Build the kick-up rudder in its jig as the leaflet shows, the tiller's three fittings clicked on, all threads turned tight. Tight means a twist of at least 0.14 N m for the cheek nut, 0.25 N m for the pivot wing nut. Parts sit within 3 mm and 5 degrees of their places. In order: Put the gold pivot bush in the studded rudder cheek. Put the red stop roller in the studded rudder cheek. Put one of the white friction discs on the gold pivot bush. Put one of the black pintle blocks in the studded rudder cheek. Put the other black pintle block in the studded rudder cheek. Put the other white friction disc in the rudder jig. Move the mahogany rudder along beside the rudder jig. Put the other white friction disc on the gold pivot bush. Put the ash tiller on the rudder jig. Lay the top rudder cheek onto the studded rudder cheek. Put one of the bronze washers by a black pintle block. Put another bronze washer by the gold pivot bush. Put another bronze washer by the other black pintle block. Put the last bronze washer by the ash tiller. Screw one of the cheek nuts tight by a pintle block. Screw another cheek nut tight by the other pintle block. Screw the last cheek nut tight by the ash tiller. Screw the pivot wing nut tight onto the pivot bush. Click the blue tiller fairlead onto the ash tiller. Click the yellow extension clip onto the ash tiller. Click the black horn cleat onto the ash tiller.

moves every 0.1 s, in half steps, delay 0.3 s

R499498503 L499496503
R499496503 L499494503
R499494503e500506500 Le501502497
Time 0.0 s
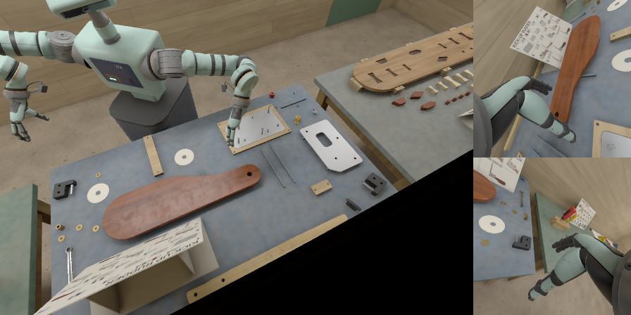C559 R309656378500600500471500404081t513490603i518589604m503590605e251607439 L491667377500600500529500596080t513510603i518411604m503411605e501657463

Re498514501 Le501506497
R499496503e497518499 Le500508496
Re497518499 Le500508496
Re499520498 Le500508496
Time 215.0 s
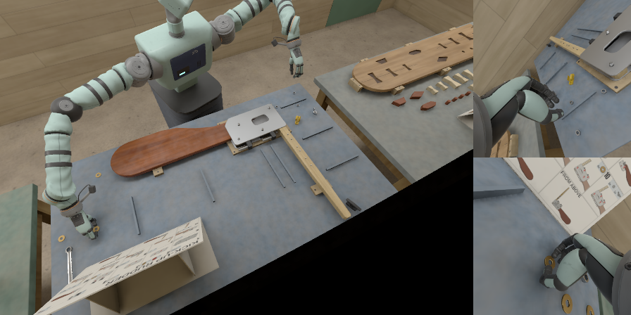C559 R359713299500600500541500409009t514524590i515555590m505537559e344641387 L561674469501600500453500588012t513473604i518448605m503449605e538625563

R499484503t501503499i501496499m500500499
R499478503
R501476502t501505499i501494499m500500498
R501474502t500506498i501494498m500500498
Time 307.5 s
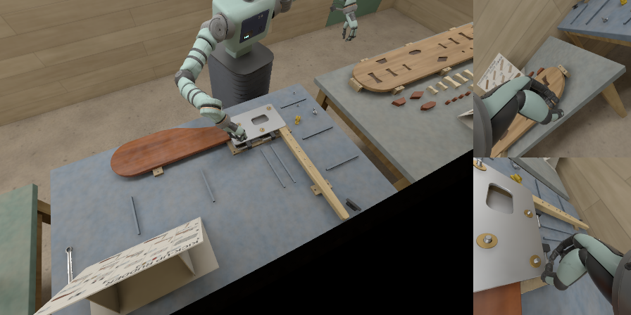C559 R494697390500600501594500465003t515528590i516549591m505537553e434669456 L641674540500600500455500589012t513473604i518448605m503448605e619625634

hold
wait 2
R502496504
hold
hold
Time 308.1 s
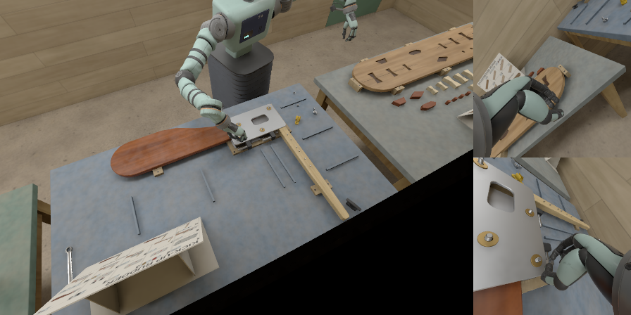C559 R494697390500600501594500465003t515528590i516549592m505537553e434669456 L641674540500600500455500589012t513473604i518448605m503448605e619625634

Rt500506498i501493496m500501499
hold
hold
R499498507
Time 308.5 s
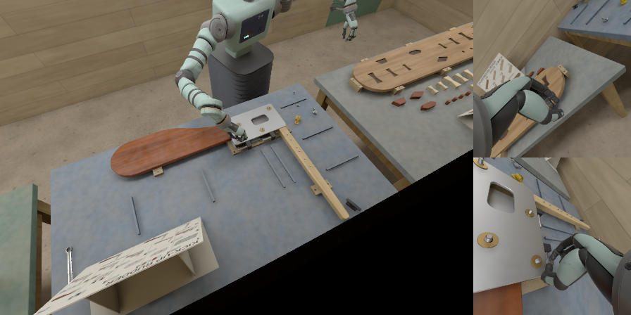C559 R494697390500600501594500465003t515528590i516549592m505537553e434669456 L641674540500600500455500589012t513473604i518448605m503448605e619625634

R501498513
R502496514
R502496514
R501498513
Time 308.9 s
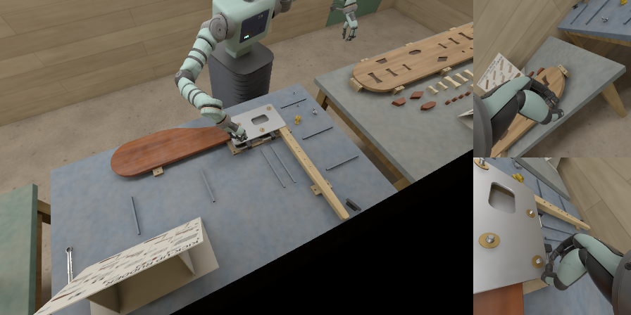C559 R494697391500600500594500465004t515527590i515549591m505538552e433669457 L641674540500600500455500589012t513473604i518448605m503448605e619625634

R501498511
R501502506
R499508503
R498510501
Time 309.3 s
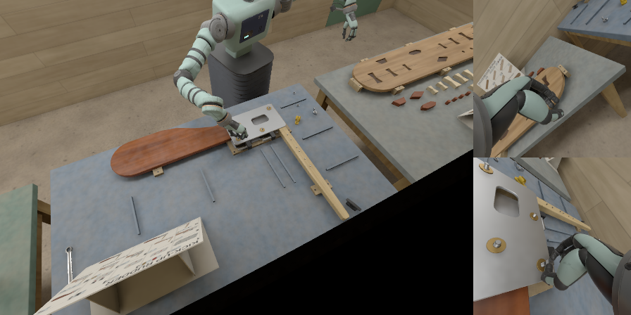C559 R495697394500600500594500465004t515527590i515549591m505538552e432669457 L641674540500600500455500589012t513473604i518448605m503448605e619625634

R499508503
R499506503
R498502501500502500500
R498500501500516500500
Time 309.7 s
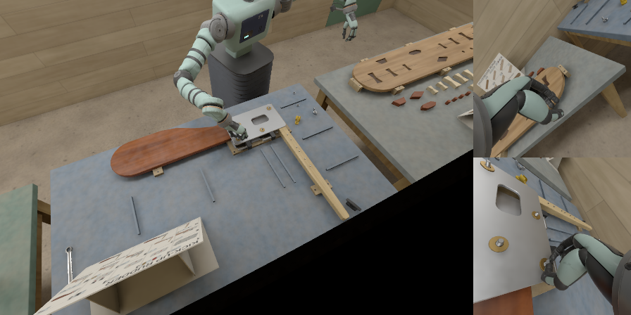C559 R495699394500600501594500465003t515527590i516548591m505538552e432670458 L641674540500600500455500589012t513473604i518448605m503448605e619625634

R498500501500534500500t501508497
R496500502500562500500
R497500503500588500500e473484512
R497500503500598500500
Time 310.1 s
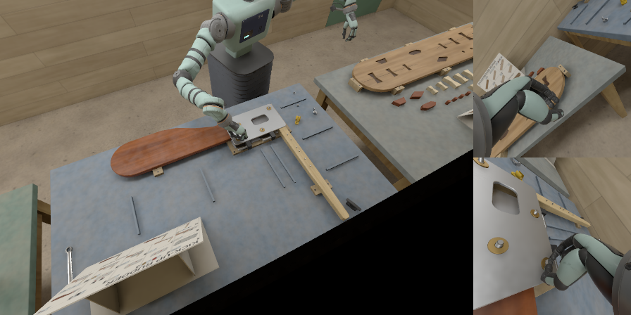C559 R495700394500600501588500453004t515527591i516548591m505538552e429670459 L641674540500600500455500589012t513473604i518448605m503448605e619625634

R500500504500600500500
R500500504500600500500
R499498503498602501500
R501498502498602501500
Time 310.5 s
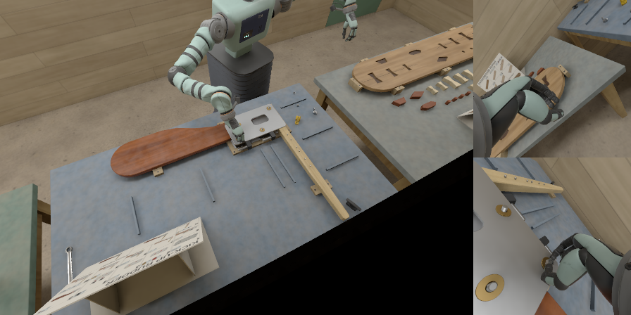C559 R494700394500600501537501407003t514528590i516548591m505538552e427666459 L641674540500600500454500589012t513473604i518448605m503448605e619625634

R502498504498600501500
R502498504499600503500
R501498502499594503500
R501496502499558503500e551480481
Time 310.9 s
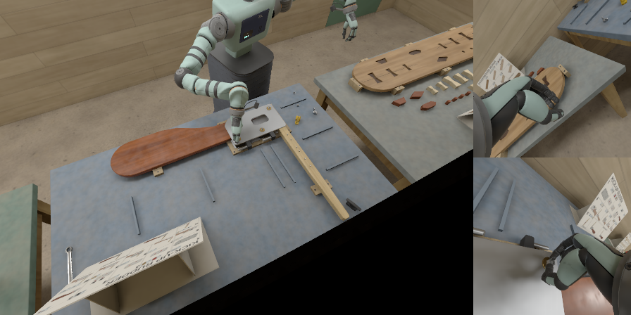C559 R494700395501600501461501408003t514528590i516548591m505538552e438666454 L641674540500600500455500589012t513473604i518448605m503448605e619625634

R501496502499522503500
hold
hold
hold
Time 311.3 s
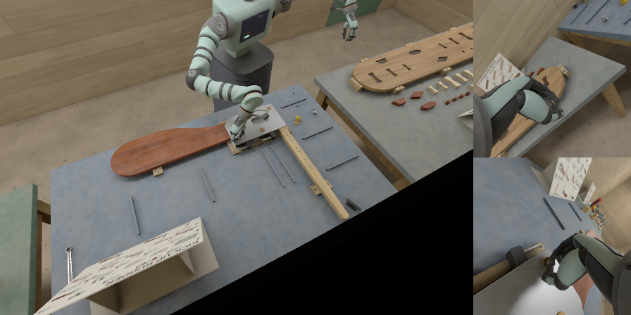C559 R495700395500600500425500434003t514528590i516549591m505538552e448663450 L641674540500600500455500589012t513473604i518448605m503448605e619624634

hold
Rt501503499i500496499
Rt500499500i500499500
Ri500501500
Rt500498500i500502500
Rt500498500
Rt500497500i500502500
Rt500498500i500502499
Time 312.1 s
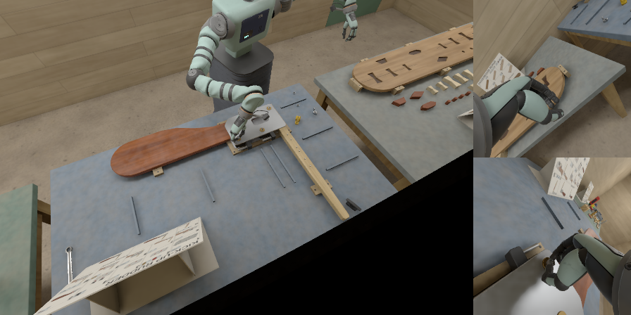C559 R495700395500600500425500434005t513527590i515550592m505538552e449663450 L641674540500600500455500589012t513473604i518448605m503448605e619624634

Ri500502499
R495496502i500502500m500499502
R489496501t501500500m500499505
R483494506
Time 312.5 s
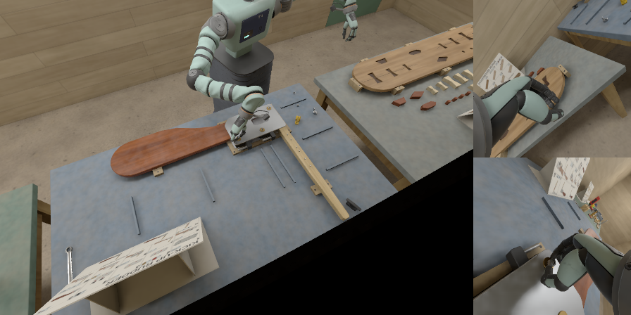C559 R495700395500600500425500434008t513524590i515553591m505538552e449663450 L641674540500600500455500589012t513473604i518448605m503448605e619624634

R478494519i499501500m500500505e476484504
R478496514500496500500m500500504e477476502
R486498489500490500500m500499504e492492501
R506498469502486499500
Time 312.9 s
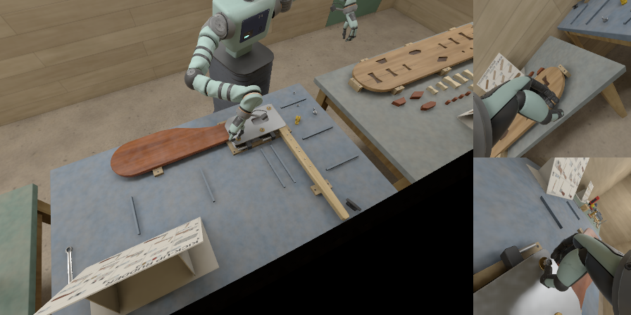C559 R492700396500600500425499434009t514524591i515554591m505537557e445661450 L641674540500600500455500589012t513473604i518448605m503448605e619624635

R525496464502484499500m500500502
R533498485500484500500t503500500
R531498521498484501500t508501500
R515500537500484500500t511500500
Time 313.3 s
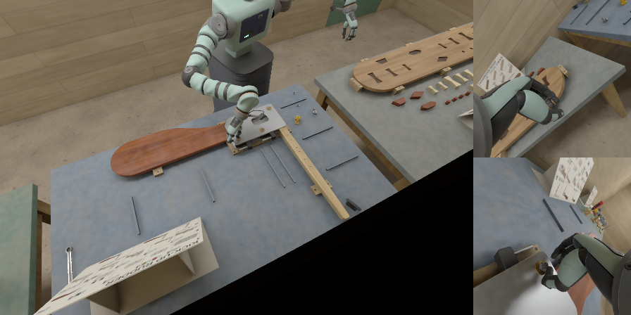C559 R492700392500600501431500427009t506524590i515555591m505536561e446661450 L641674540500600499455501589012t513473604i518448605m503448605e619624634

R481500535500484500500t509501499
R465496516500484500500t503500500e455500516
R473494479500484500500t500499500i500499500e485514507
R500496461502484499500t499500500e516520497
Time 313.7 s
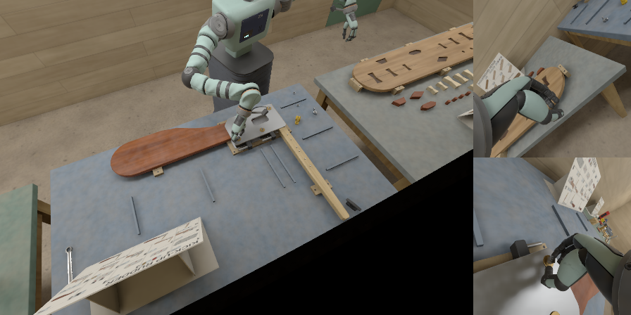C559 R493700397499600500443499418009t515525590i514555591m505537562e441660452 L642675540500600500455500589012t513473604i518448605m503448605e619624634

R531498466502484499500t499500500
R536498492498484501500
R524500524497484499500t506502499
R499500536500484500500t510502499
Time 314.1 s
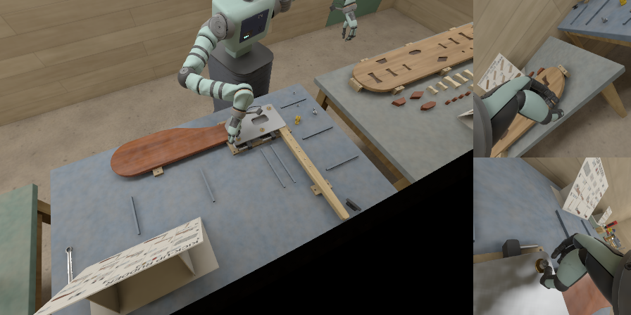C559 R493700392500600501452500412010t507523591i514555591m505537562e441663452 L640674540500600499455501589012t513473604i518448605m503448605e619624634

R465498529502484499500t504501499
R461496507502484499500t501500500
R482494475500484500500
R511496462500484500500
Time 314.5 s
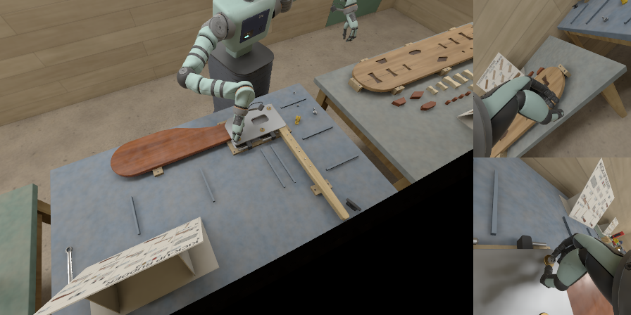C559 R493700397500600500464500407009t516524590i514556592m505537562e434662455 L642675540500600500455500589012t513473604i518448605m503448605e619625634

R541498475500484500500
R540498501500484500500
R517498532499482498500
R485500535500484500500t507503499
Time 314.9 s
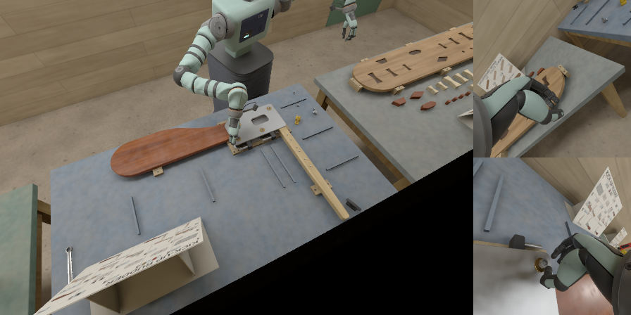C559 R494700392499600500478500403011t507522591i514555592m505537562e436663454 L640674540500600500455501589012t513473604i518448605m503448605e619625634

R457498522500484500500t502501500
R462496498500484500500
R491494471500484500500
R524496465500484500500t499500500
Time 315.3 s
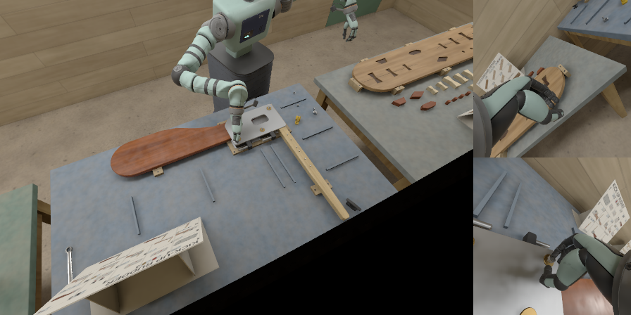C559 R492700397500600500489500401009t515524591i514556592m505537562e428661457 L641675540500600500455500589012t513473604i518448605m503448605e619625634

R548500485500484500500
R536500512500484500500
R505498535499484498500t506503499
R475498531500484500500t505503498
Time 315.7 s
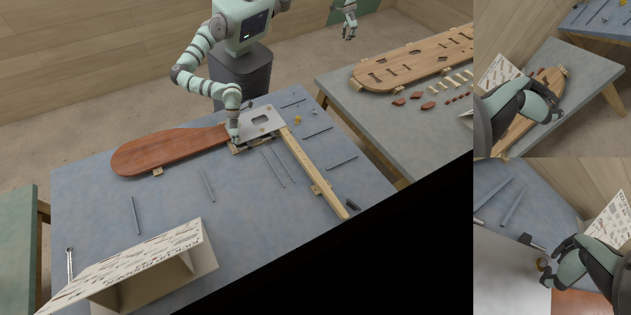C559 R494700392499600500502500400012t509522592i514555592m505537562e432663456 L641674540500600500455501589012t513473604i518448605m503448605e619625634

R452496511502484499500t501501499
R465496490502484499500
R502496471500482500500
R534498473500482500500
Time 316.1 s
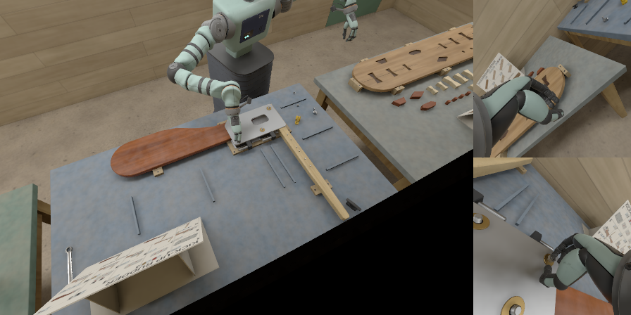C559 R491700396500600500514500401009t515525590i514556592m505537562e424659460 L641674540500600500455500589012t513473604i518448605m503448605e619624634

R548498495500484500500
R531498521499484498500
R497496537499484498500
R467498524500484500500t503502499
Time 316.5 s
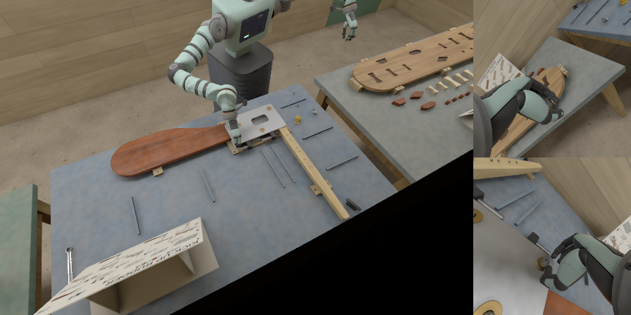C559 R495700392499600500527501404011t510522591i514555592m505537562e428662458 L641674540500600500455500589012t513473604i518448605m503448605e619625634

R453498499500484500500
R469496481500484500500
R507496473500484500500
R538498483500484500500
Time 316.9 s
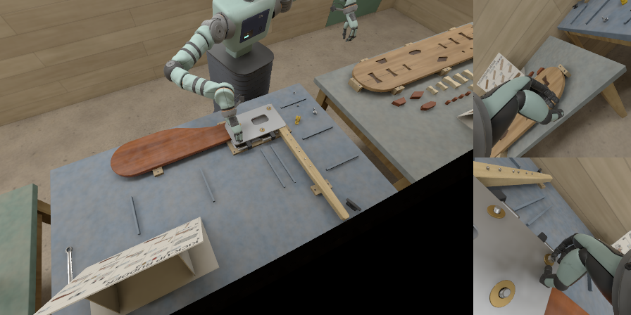C559 R491700395500600500540500408010t515524590i514557592m505537562e422659461 L641674540500600500454500589012t513473604i518448605m503448605e619624634

R548498509500484500500
R524496529500484500500
R487496534499484498500
R462496517500484500500
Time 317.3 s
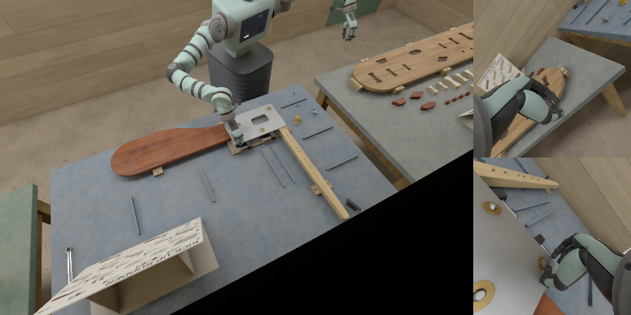C559 R496700392499600500551500414011t512522591i514555592m505537562e426662459 L641674540500600500455500589012t513473604i518448605m503448605e619625634

R455496488500482500500
R474498472500484500500
R515498475500484500500i501497499
R541498494500484500500i500499500
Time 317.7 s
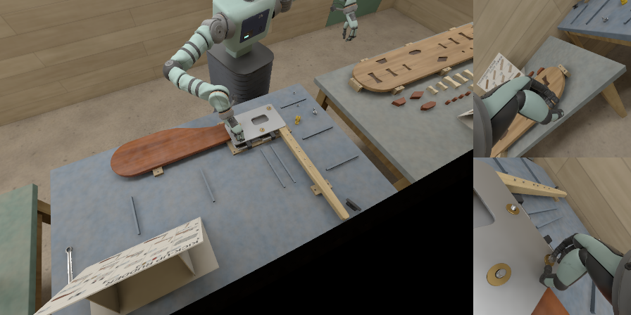C559 R491700395500600500562500421010t515524590i514557592m505537562e421660462 L641674540500600500454500589012t513473604i518448605m503448605e619624635

R543496522500484500500
R518494534500484500500
R480494529500484500500
R456496505500484500500
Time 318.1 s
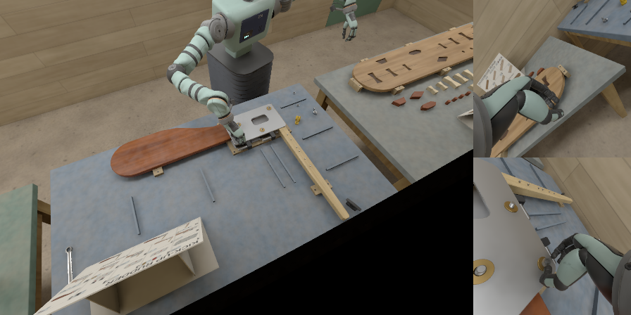C559 R496700393500600500571500430011t513523591i515555592m505537562e426663459 L641674540500600500455500589012t513473604i518448605m503448605e619625634

R459498477500482500500
R472500467500488500500
R494500477i501496498
R507498490i500499499
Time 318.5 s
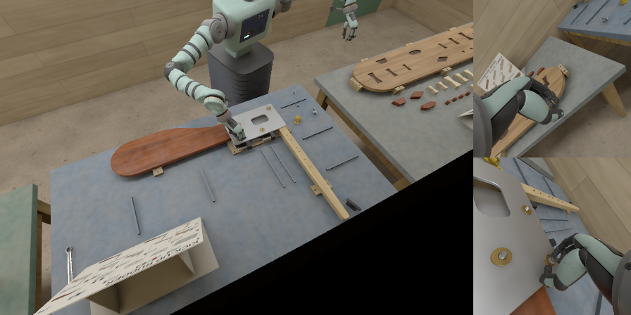C559 R491700394500600500580500440010t515524590i514558593m505537562e423663461 L641674541500600499454500589012t513473604i518448605m503448605e619624635

hold
hold
R499496503
hold
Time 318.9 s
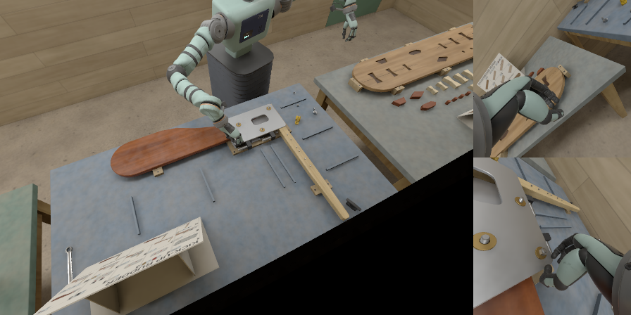C559 R491700390500600500581500441008t515525590i515555591m505537562e426664460 L641674540500600500455500589012t513473604i518448605m503448605e619624634

hold
R507496501
R516496501
R523496503
R530496508
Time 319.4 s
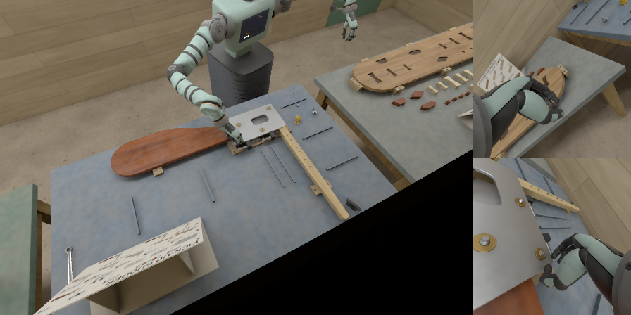C559 R491700390500600500581500441008t515525590i515555591m505537562e426664459 L641674540500600500455500589012t513473604i518448605m503448605e619624634

R531498525
R525498541t502501500
R497496537
R471494518t506503499e474498516
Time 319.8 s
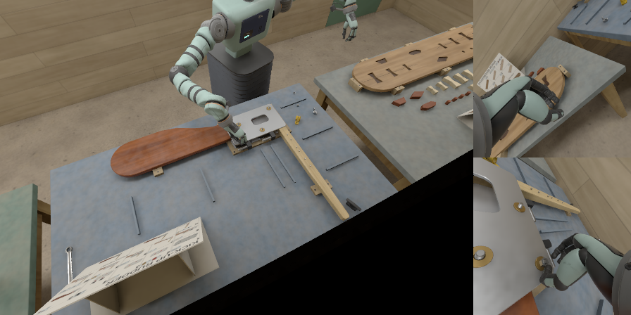C559 R496700391500600500581500441010t511524590i515555591m505537562e428665458 L641674540500600500455500589012t513473604i518448605m503448605e619624634

R462496489t502501500
R470498468t500501500
R499500470t499500500
R534498489
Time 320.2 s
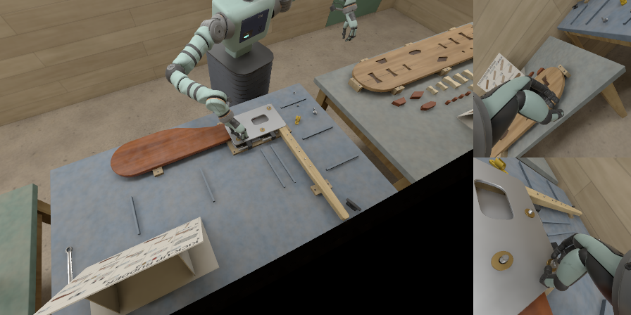C559 R493700395500600499581500441010t515525590i514557592m505537562e424664461 L641674541500600499454500589012t513473604i518448605m503448605e619624635

R542496516i500499500
R528496538
R497494537
R469496519t506503498
